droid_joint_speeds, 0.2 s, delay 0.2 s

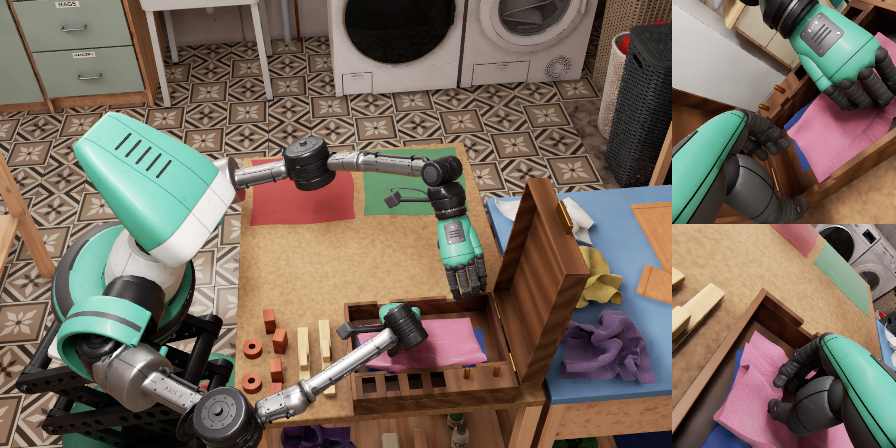R joints 119 30 -81 69 122 -84 -61, 622 -60 22, 1 0 -100, -22 98 0, 13, tips 15 33 124, 21 60 125, 4 62 125, -13 57 122, -28 59 110. L joints 129 14 -79 41 109 -77 -51, 739 43 117, 21 4 -98, -22 97 -1, 56, tips 15 -11 124, 21 -82 126, 4 -82 125, -13 -82 122, -28 -85 109. Torso joints 56. Base. Camera 710 -892 1171, -15 70 -70, 98 18 -4

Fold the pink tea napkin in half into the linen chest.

[0.00, -0.02, 0.00, 0.00, -0.01, 0.01, 0.02, 0.63, 0.000, -0.037, 0.000, 0.000, 0.020, 0.000, 0.000, 0.026, -0.002, 0.000, 0.040, 0.000, 0.000, 0.036, 0.000, 0.00, 0.00, 0.00, 0.00, 0.00, 0.00, 0.00, 0.42, 0.000, 0.000, 0.000, 0.000, 0.000, 0.000, 0.000, 0.000, 0.000, 0.000, 0.000, 0.000, 0.000, 0.000, 0.000, 0.000, 0.000, 0.000, 0.00]
